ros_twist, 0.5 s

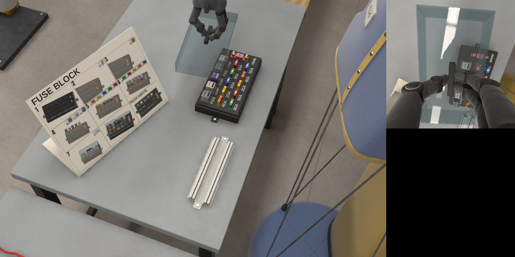R 527 -430 191, 1 0 -100, -99 14 -1, 8, tips 0 -14 176, 15 16 177, -15 16 178. Base. Camera 462 737 1251, 6 -58 -81, -99 -10 0

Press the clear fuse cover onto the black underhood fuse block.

twist: {linear: {x: -0.150, y: 0.135, z: -0.063}, angular: {x: 0.01, y: 0.00, z: -0.21}}
gripper: {position: 0.000}
thumb: {thumb_x: 0.000, thumb_y: 0.000, thumb_z: 0.000}
index: {index_x: 0.000, index_y: 0.000, index_z: 0.000}
middle: {middle_x: 0.000, middle_y: 0.000, middle_z: 0.000}
cmd_vel: {linear: {x: 0.000, y: 0.000}, angular: {z: 0.000}}
